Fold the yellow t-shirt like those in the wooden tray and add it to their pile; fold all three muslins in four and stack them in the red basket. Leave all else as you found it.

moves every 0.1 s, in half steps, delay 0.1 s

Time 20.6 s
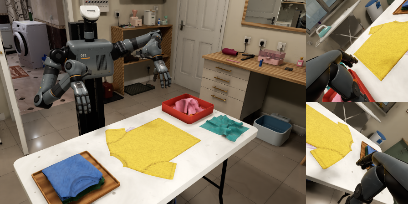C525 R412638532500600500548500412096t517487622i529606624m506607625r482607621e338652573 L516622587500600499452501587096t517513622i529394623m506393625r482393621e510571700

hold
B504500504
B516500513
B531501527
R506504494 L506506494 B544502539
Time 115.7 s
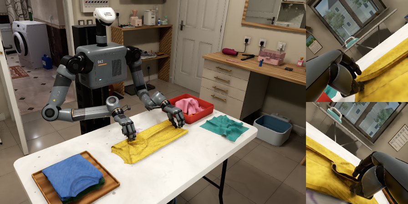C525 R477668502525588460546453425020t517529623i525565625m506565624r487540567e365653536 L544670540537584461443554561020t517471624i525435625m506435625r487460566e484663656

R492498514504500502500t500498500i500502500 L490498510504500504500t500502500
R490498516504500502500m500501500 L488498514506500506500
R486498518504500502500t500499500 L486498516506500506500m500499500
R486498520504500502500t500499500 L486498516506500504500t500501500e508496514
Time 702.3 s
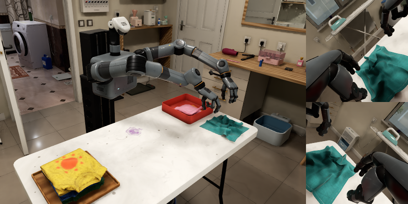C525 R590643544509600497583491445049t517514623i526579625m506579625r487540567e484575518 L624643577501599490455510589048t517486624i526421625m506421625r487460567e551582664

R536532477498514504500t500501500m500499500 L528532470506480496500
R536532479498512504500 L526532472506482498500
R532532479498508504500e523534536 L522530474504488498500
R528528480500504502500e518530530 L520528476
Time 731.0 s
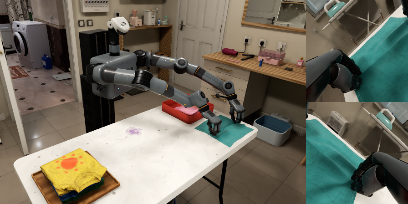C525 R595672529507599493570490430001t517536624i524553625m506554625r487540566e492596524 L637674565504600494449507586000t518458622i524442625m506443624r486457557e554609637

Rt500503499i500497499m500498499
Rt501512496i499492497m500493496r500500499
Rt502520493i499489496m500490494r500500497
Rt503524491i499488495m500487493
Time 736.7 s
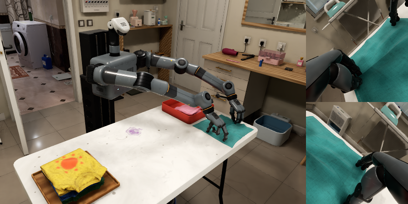C525 R598673525501600499571498429095t517492623i529601625m506604624r487540567e493599527 L637674565504600494449507586000t518458622i524442625m506443624r486457557e554609637

R500506502
R498502502t500501500i500499500m500498500
R498494502t500506501i500498500
R500486502t500512503i500496501m500495501r500500498
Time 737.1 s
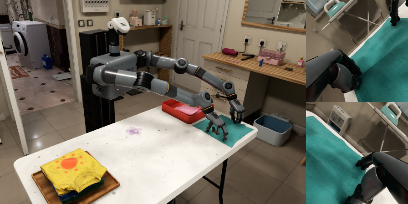C525 R597673526501600499571498429095t517491623i529601625m506604624r487540567e493599527 L637674565504600494449507586000t518458622i524442625m506443624r486457557e554609637

R502482502t500501500i500499499m500497500r500500499
R500482502i500500499r500500501
R500488500t500495499r500500501
Ri500501500
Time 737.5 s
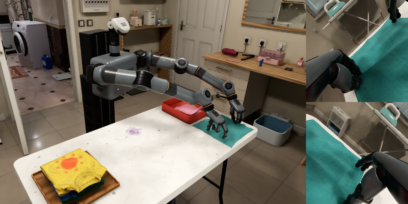C525 R597669526501600498571498429088t517495624i528599624m506600624r487540567e493597526 L637674565504600494449507586000t518458622i524442625m506443624r486457557e554609637

hold
hold
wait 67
R498500506t500502500i500499500m500499500
R492502512t500504501i500497501m500497500r500500499
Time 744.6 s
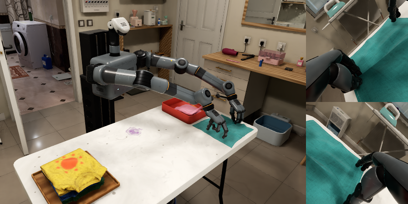C525 R597669526501600499571498429090t517493624i528599625m506600624r487540567e492596526 L637674565504600494449507586000t518458622i524442625m506443624r486457557e554609637

R490502512t500501500i500498500r500499500
R492502510t500503499i500495500m500495500r500500501
R494504510t500502499m500495500r500500501
R494504510t500505499i500496499m500495500
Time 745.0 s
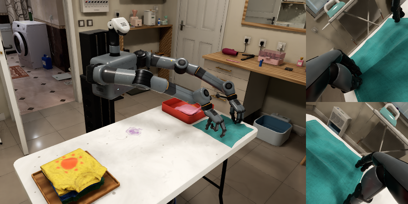C525 R595669529501600498571498429084t517496624i528596625m506597624r487540567e492595525 L637674565504600494449507586000t518458622i524442625m506443624r486457557e554609637

R496504506t500505500i500496500m500495500
R498504504t500506500i500495500m500495500
R500506502i500497500m500498500r500500499
R500508500t500510500i500494500m500496500r500500498
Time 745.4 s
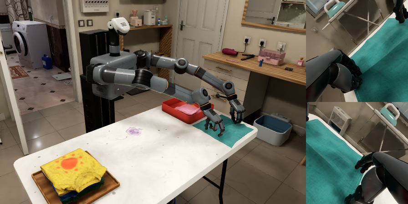C525 R594670530501600498571498429072t517502624i528590625m506590624r487540567e492595525 L637674565504600494449507586000t518458622i524442625m506443624r486457557e554609637

R500510500t500503500i500499500m500499500r500500499
R500512500t499500500
R502512500t500497500r500500501
R502512500
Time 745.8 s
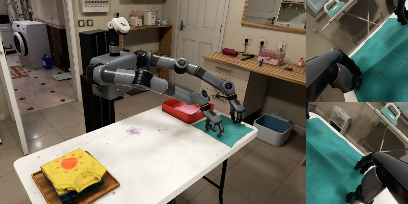C525 R594672530501600498571498429064t517508624i527587625m506588624r487540566e492596525 L637674565504600494449507586000t518458622i524442625m506443624r486457557e554609637

R500510500t500499500
hold
R500508500t500501500i500499500
Rm500499500
hold
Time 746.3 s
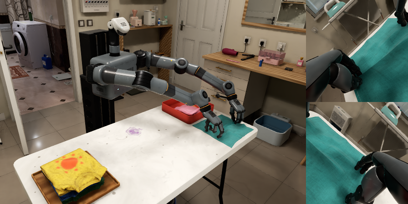C525 R594673530501600499571498429065t517506623i527587625m506588624r487540567e492597525 L637674565504600494449507586000t518458622i524442625m506443624r486457557e554609637

Rt500501500
Rt500504500i500498500m500499500
Rt500512500i500494500m500495500r500500498
Rt501519499i499491500m500491499r500500497
Rt501520499i499491500m500490499
Ri499492499m500492499r500500497
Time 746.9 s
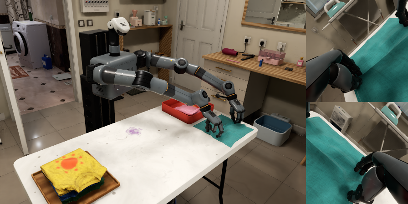C525 R594673530501600499571499429047t517517623i527580625m506581624r487540564e492597525 L637674565504600494449507586000t518458622i524442625m506443624r486457557e554609637

Rt501507499i500494499m500494500r500500497
Rt500502500i500496500
Rt500497501i500500501m500500501r500501500
Rt500490501i501506501m500505501r500500503
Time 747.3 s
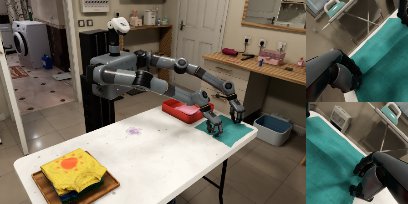C525 R594673530501600499571498429030t517527622i526573624m506574624r487540561e492597525 L637674565504600494449507586000t518458622i524442625m506443624r486457557e554609637

R500506498498500500500t500485501i501509500m500508501r500500505
Rt499485501i501508500
Rt499487501
Rt499490500i500501500r500500501
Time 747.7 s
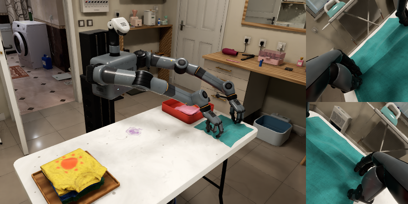C525 R594673530501600498571498429050t517515623i527582625m506581625r487540566e492597525 L637674565504600494449507586000t518458622i524442625m506443624r486457557e554609637

Rt500492500
Rt500496500i500498500m500499500
Rt501500501i500499500
Rt501510500i500497500m500496499r500500499
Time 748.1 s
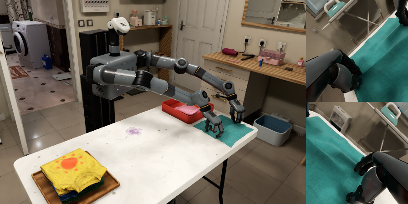C525 R594673530501600498571498429056t516509623i527581625m506581625r487540567e492597525 L637674565504600494449507586000t518458622i524442625m506443624r486457557e554609637

Rt501518499i500494500m500493499r500500497
Rt502523497i499491499m500491498
Rt502520497i499491499m500492499r500500497
Rt500491501i500504500m500504501r500500502
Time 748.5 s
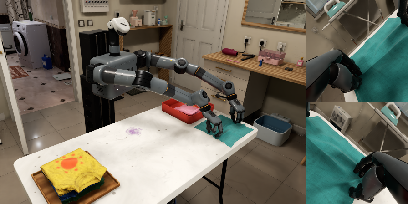C525 R594673530501600498571498429031t517527622i526574624m506573623r487540564e492597525 L637674565504600494449507586000t518458622i524442625m506443624r486457557e554609637

Rt499481502r500500503
Rt499477502i501509501
R500508502500500500500t499483500i500503500
Rt500488500m500501500
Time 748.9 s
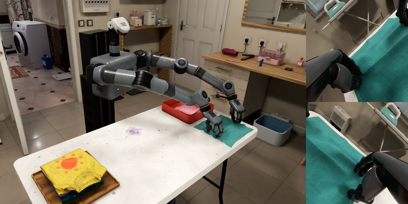C525 R594673530501600498571498429050t517513623i527580625m506578625r487540566e492597525 L637674565504600494449507586000t518458622i524442625m506443624r486457557e554609637

R502502500t500493500i500499500 L502502500
Rt500497500
Rt500501500
Rt500503501
Rt500505501
Rt501506501
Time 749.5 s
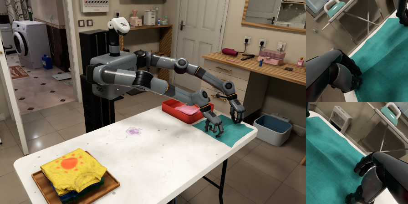C525 R594673530501600498571498429057t516506623i526579625m506579625r487540567e492597525 L637674565504600494449507586000t518458622i524442625m506443624r486457557e554609637

R500502498t501507500
Rt501507500
Rt501507500
hold
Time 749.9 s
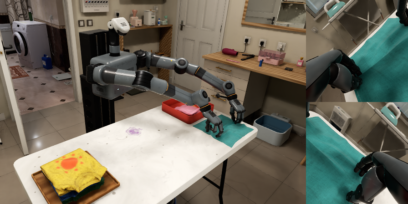C525 R594673530501600498571498429051t517512624i526579625m506579625r487540567e492596525 L637674565504600494449507586000t518458622i524442625m506443624r486457557e554609637

Rt500505499
hold
hold
Rt500501500
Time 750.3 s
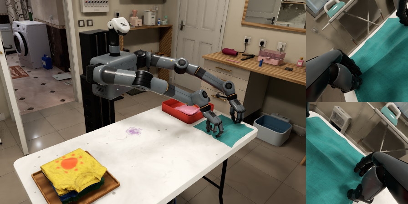C525 R594673530501600498571498429046t517517623i526579625m506579625r487540567e492596525 L637674565504600494449507586000t518458622i524442625m506443624r486457557e554609637

Rt500499500
hold
Rt500498500
hold
Rt500498501
Rt500498501
Rt499497501
hold
hold
Rt500498500
hold
Rt500499499
hold
hold
hold
Rt501500500
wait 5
Rt500500501
hold
hold
Lm500508496
Rt501500500
hold
hold
hold
Rt500501500
Rm500499500
R500504500t500503500i500499500
Rt501508499i500496500m500496499r500500498
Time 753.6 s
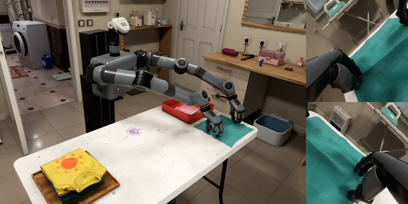C525 R594673530501600498571498429048t517514624i526579625m506579625r487540567e492596525 L637674565504600494449507586000t518458622i524442625m506443624r486457557e554609637

R500506500t500502500i500499500m500499500r500500501
Rt501508499i500496500m500496500r500500499
R500506500500500498500t500501500i500498500m500499501r500500501
Rt500506499i500496499m500497499r500500499
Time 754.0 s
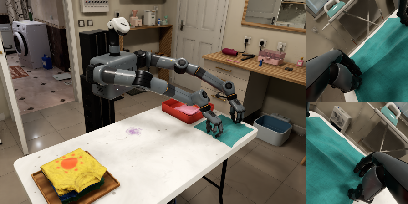C525 R594673530502600498571498429040t517519623i526576625m506575624r487540566e492596525 L637674565504600494449507586000t518458622i524442625m506443624r486457557e554609637

Rt500500501i500498500m500499500r500500501
Rt500506499i500497499m500497499r500500499
R500504498498500500500t501512498i500494499m500494499r500500497
Rt500501500i500499500m500498500r500500501
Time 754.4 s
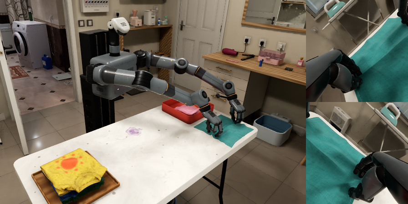C525 R594673530502600498571497429034t517523623i526572624m506573624r487540566e492596524 L637674565504600494449507586000t518458622i524442625m506443624r486457557e554609637

Rt500499501r500500501
Rt500505500i500498500m500497500r500501500
R500504500t501513497i499493499m500493498r500500497
Rt501517495i499491498m500491497r500500497
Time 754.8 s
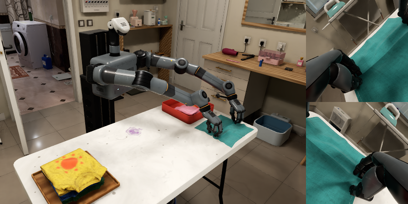C525 R594673530502600498571497429025t517529623i526570624m506569624r487541565e492596524 L637674565504600494449507586000t518458622i524442625m506443624r486457557e554609637

Rt500495501i500499501m500500501r500499502
Rt499494502m500502502
Rt500500501i500500501m500499501r500501500
Rt501513496i500494498m500493498r500500497
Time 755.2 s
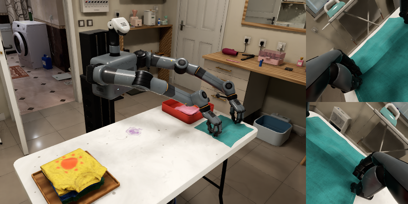C525 R594673530502600498571497429018t517533622i525567624m506566624r487540566e492596524 L637674565504600494449507586000t518458622i524442625m506443624r486457557e554609637

R500502500498500498500t501515496i499492498m500492498
Rm500494498r500500497
Ri500496499m500496499r500500497
Rt501505499
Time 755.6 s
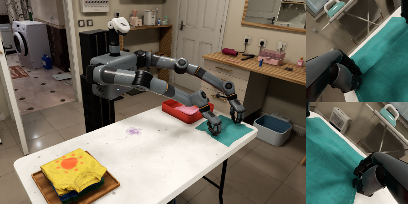C525 R594673530503600497571495430000t518544619i525561623m506560622r487540562e492596524 L637674565504600494449507586000t518458622i524442625m506443624r486457557e554609637

Rt501506498i500495499m500496499r500500497
Rt501507498i500494499m500495499
Rm500494498r500501498
Rt501508497i499493498r500501498
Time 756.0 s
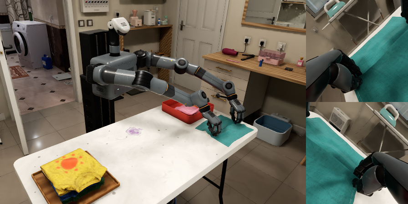C525 R594673530503600497571495429000t518544620i525561624m506559623r487541558e492596524 L637674565504600494449507586000t518458622i524442625m506443624r486457557e554609637

Rt501509497m500494498
Rr500501499
R500502500498500498500i499492498r500501499
Rm500493497r500501499
Rt501510496
